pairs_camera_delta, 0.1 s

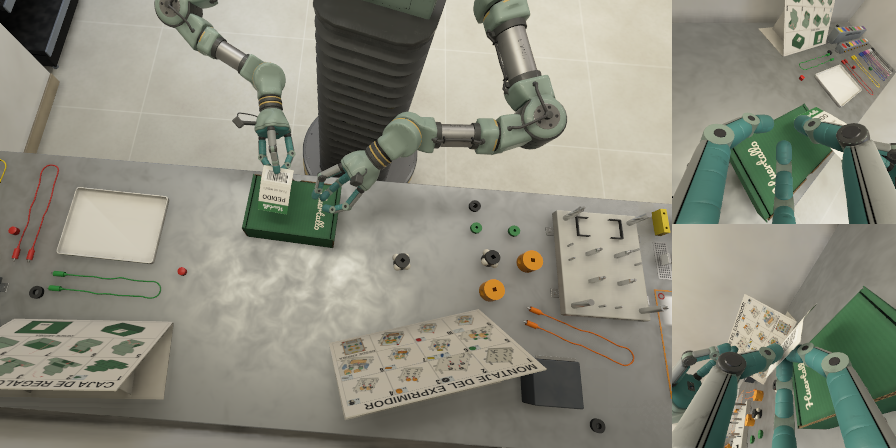R -147 -137 1033, 12 99 -10, 1 10 99, 3, tips 0 -9 147, 8 5 146, -8 5 146. L -29 -58 966, -75 56 36, -64 -45 -63, 26, tips 0 21 146, 18 -10 146, -18 -10 147. Base. Camera 1149, 2 -30 -95

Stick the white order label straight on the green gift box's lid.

R: position x=+6 y=+14 z=+17 rotation rx=+0.1 ry=-0.4 rz=-1.2 grip=-1 thumb thumb_x=+0 thumb_y=+1 thumb_z=+0 index index_x=+1 index_y=+0 index_z=+0 middle middle_x=+0 middle_y=-1 middle_z=-1 | L: position x=-4 y=+18 z=+29 rotation rx=+0.0 ry=-0.1 rz=-0.5 grip=+1 thumb thumb_x=+0 thumb_y=+0 thumb_z=+0 index index_x=+0 index_y=+0 index_z=+0 middle middle_x=+0 middle_y=+0 middle_z=+0
